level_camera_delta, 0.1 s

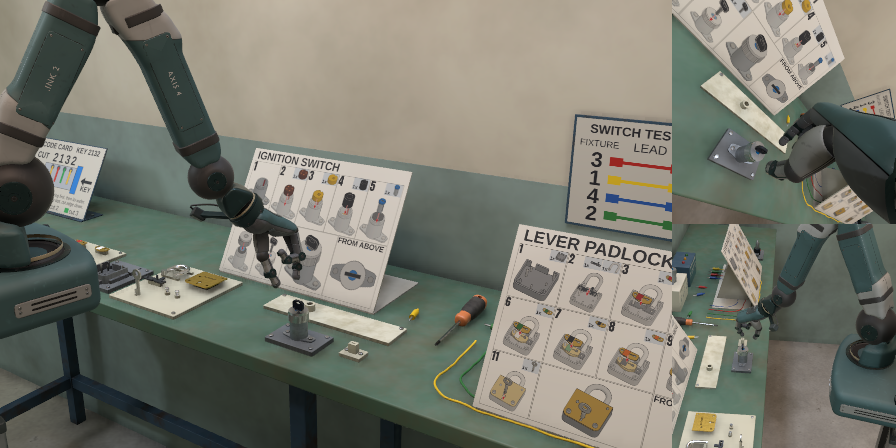R -95 513 1233, 20 96 -17, 73 -3 68, 17, tips 15 24 125, 15 70 126, 6 43 74. Camera 650, 0 32 95, 100 1 0

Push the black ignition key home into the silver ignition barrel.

R489483494505511508499t500500500i500500500m500500500
